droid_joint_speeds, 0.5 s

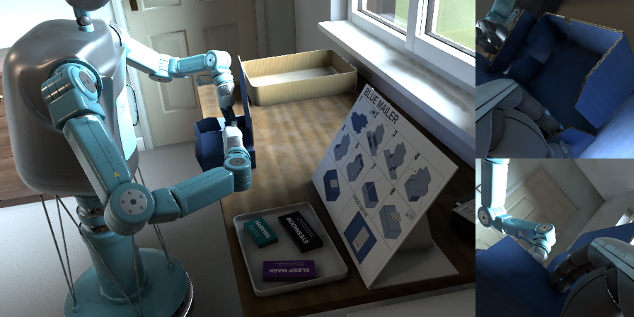R joints 36 45 -43 97 140 -51 -94, 448 -82 840, 6 78 -62, 5 62 79, 56, tips 15 11 124, 21 82 126, 4 81 125. L joints 43 43 -39 112 75 -72 -51, 464 152 792, 20 -1 -98, 3 100 -1, 0, tips 16 -38 123, 22 -49 125, 4 -50 126. Torso joints 218. Base. Camera 415 -1221 1457, 3 86 -50, 99 -10 -10

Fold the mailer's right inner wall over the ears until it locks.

[0.43, 0.13, -0.45, 0.24, -0.62, 0.30, 0.72, 0.59, 0.001, 0.015, 0.000, 0.000, -0.005, 0.000, 0.000, -0.003, 0.000, 0.00, 0.00, 0.00, 0.00, 0.00, 0.00, 0.00, 1.00, 0.000, 0.000, 0.000, 0.000, -0.002, 0.001, 0.001, 0.002, -0.003, 0.000, 0.000, 0.000, 0.000]
